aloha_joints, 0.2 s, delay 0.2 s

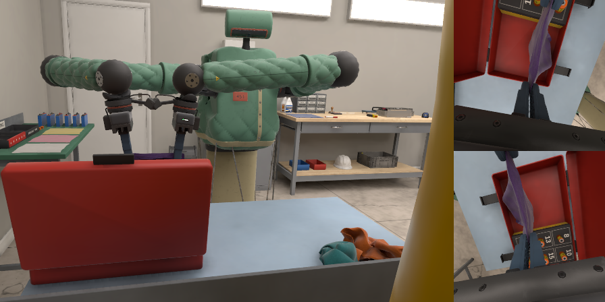R joints 101 75 -100 108 99 -85 -58, 694 -503 276, 0 14 -99, 100 0 0, 5. L joints 98 -5 -96 81 99 -76 -5, 694 -371 276, 0 -14 -99, -100 0 0, 5. Torso joints 757. Base. Camera 1623 -450 504, -95 23 -22, 22 97 4
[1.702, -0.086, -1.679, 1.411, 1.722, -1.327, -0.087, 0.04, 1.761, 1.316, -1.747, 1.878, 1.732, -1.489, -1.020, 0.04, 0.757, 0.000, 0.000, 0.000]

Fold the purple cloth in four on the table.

[1.656, -0.102, -1.707, 1.325, 1.699, -1.304, -0.161, 0.01, 1.738, 1.257, -1.801, 1.796, 1.719, -1.415, -1.052, 0.00, 0.758, 0.000, 0.000, 0.000]
